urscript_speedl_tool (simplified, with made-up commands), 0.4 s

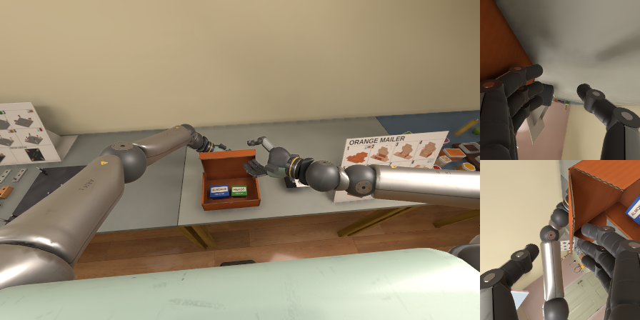R 38 465 356, -70 39 59, 2 85 -53, 53, tips 0 -36 145, 23 35 147, 0 35 147, -23 36 147. L -21 714 492, 75 66 -5, -6 14 99, 42, tips 0 31 145, 23 -30 146, 0 -29 146, -23 -29 147. Base. Head -5 54. Camera 762, 0 81 58, 100 0 0

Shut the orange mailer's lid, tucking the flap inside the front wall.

right: speedl(in_tool([-0.011, -0.088, 0.046, -0.66, 0.42, 0.47]), a=5)
right: rq_move(143)
right: set_thumb([0.000, 0.000, 0.000])
right: set_index([0.000, 0.000, 0.000])
right: set_middle([0.000, 0.000, 0.000])
right: set_ring([0.000, 0.000, 0.000])
left: speedl(in_tool([0.000, 0.001, 0.000, 0.00, 0.00, 0.00]), a=5)
left: rq_move(170)
left: set_thumb([0.000, 0.000, 0.000])
left: set_index([0.000, 0.003, -0.001])
left: set_middle([0.000, 0.000, 0.000])
left: set_ring([0.000, 0.000, 0.000])
set_base([0.000, 0.000, 0.000])
set_head([0.00, 0.00])
